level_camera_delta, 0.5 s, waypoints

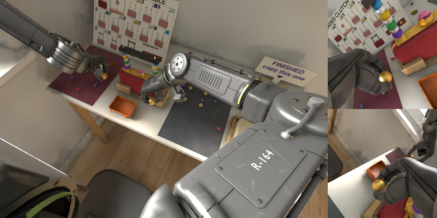R -21 516 332, 1 100 0, -99 1 12, 16, tips 12 25 104, 21 54 105, 5 53 104, -8 36 47, -18 35 43. L -214 510 438, 0 100 -1, -24 -1 -97, 18, tips 13 -23 105, 20 -55 105, 5 -53 105, -9 -36 48, -19 -35 43. Base. Camera 644, 4 87 50, 100 -4 0

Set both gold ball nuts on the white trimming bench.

R501602465500505500485t503515496i498488496m500497499r500499500l501499501 L478606473500501500484t501489497i499507498m500504498r500500499l501500499 B500500500
